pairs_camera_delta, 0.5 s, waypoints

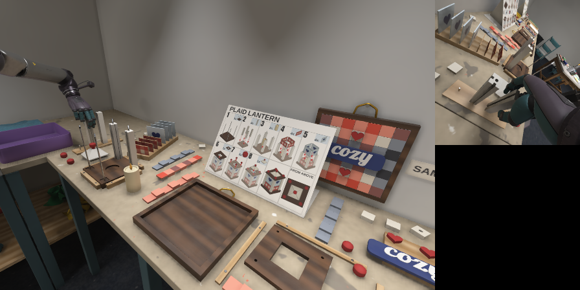R -622 -99 984, -4 91 41, 81 27 -52, 40, tips 15 20 125, 23 75 125, 6 74 125, -10 40 66, -21 39 59. Base. Camera 466, 4 -91 -41

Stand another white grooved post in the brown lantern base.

position x=+0 y=+2 z=+1 grip=-10 thumb thumb_x=+0 thumb_y=+6 thumb_z=-1 index index_x=+0 index_y=-4 index_z=+0 middle middle_x=+0 middle_y=-5 middle_z=+0 ring ring_x=+0 ring_y=+0 ring_z=+0 little little_x=+0 little_y=+0 little_z=+0 | base forward=+0 left=+0 turn_left=+0.0
